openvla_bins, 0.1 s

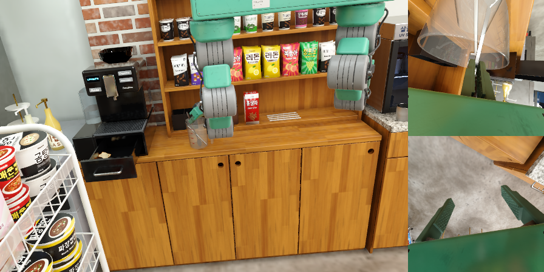R 697 -194 1420, 9 90 42, 77 -33 55, 104. L -72 -73 1706, -50 50 70, -61 37 -70, 7. Base. Camera 719, -9 -91 -40

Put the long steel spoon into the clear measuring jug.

128 128 128 128 128 128 255 128 128 128 128 128 128 48 128 128 128
